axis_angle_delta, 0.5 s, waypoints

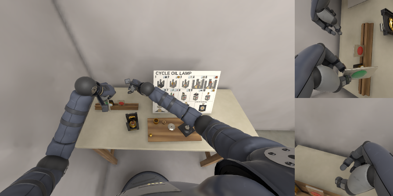R 652 -15 155, 22 53 -82, 96 -24 10, 6, tips 15 31 124, 16 62 125, 7 43 74, -10 40 66, -21 39 60. L 557 119 212, 25 38 -89, -55 81 19, 0, tips 15 -40 124, 16 -54 125, 6 -45 63, -10 -42 56, -22 -41 51. Camera 124 -17 708, 61 -14 -78, -22 -97 0

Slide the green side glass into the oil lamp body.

right position: 0.1 -0.1 0.0; rotation: 0.03 0.80 0.60 0.3; gripper: 0.6; thumb: 0.0 0.0 0.0; index: 0.0 0.0 0.0; middle: 0.0 0.0 -0.1; ring: 0.0 -0.1 -0.1; little: 0.0 0.0 0.0
left position: -3.1 -4.4 1.0; rotation: -0.46 -0.23 -0.86 26.7; gripper: 0.0; thumb: 0.1 -1.0 -0.4; index: 0.2 1.0 -0.4; middle: 0.0 0.0 0.0; ring: 0.0 0.1 0.1; little: 0.1 0.1 0.0
